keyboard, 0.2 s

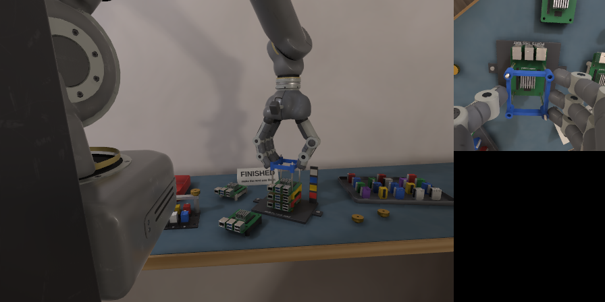R 146 175 633, -2 100 -1, -83 -1 55, 54, tips 0 -41 176, 30 38 178, 0 36 178, -30 39 178. Base. Camera 310, -1 23 97, 100 4 0

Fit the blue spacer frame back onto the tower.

> f22 x15
